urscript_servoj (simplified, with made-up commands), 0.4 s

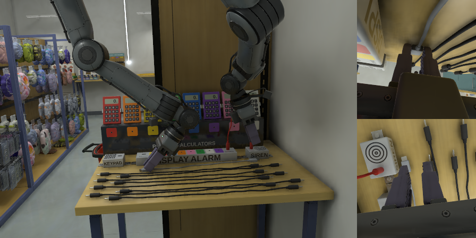R joints 37 20 -68 66 -47 -59 -39, 504 -156 891, 27 -21 -94, -62 -78 0, 20. L joints 6 -10 -38 49 12 -100 -3, 214 57 818, -57 33 -75, -51 -86 0, 18. Torso joints 668. Base. Camera -306 -734 1185, 62 75 -22, 76 -65 -4
right: servoj([0.6478, 0.3443, -1.1838, 1.1506, -0.8165, -1.0353, -0.6862])
right: rq_move(199)
left: servoj([0.1070, -0.1718, -0.6567, 0.8514, 0.2158, -1.7537, -0.0576])
left: rq_move(207)
set_torso([0.668])
set_base([0.000, 0.000, 0.0000])

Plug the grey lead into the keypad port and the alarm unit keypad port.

right: servoj([0.6384, 0.3478, -1.2137, 1.1797, -0.7921, -1.0507, -0.6838])
left: servoj([0.0653, -0.1389, -0.6730, 0.9396, 0.2239, -1.7520, -0.0576])
left: rq_move(255)
